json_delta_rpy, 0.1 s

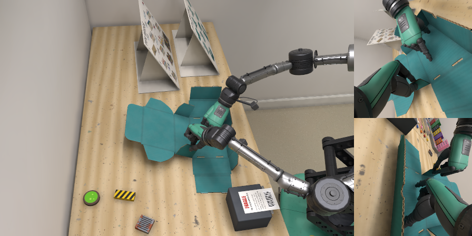R 649 54 12, 26 -9 -96, 26 96 -2, 74, tips 15 -13 123, 15 109 122, 6 43 74, -10 40 66, -21 39 59. L 706 186 66, 43 12 -89, -33 94 -3, 0, tips 14 -38 124, 17 -50 125, 6 -44 64, -9 -41 57, -21 -40 52. Base. Camera 607 916 1001, 14 -67 -73, -97 -23 2

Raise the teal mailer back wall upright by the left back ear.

{"right": {"grip": 0.74, "index": {"index_x": 0.5, "index_y": -1.2, "index_z": 1.1}}, "left": {"position": {"x": -7.9, "y": -2.1, "z": -0.5}, "rotation": {"roll": 0.5, "pitch": -1.9, "yaw": -0.4}, "middle": {"middle_x": 0.0, "middle_y": -1.0, "middle_z": -0.7}, "ring": {"ring_x": -0.9, "ring_y": -0.8, "ring_z": -0.6}}}
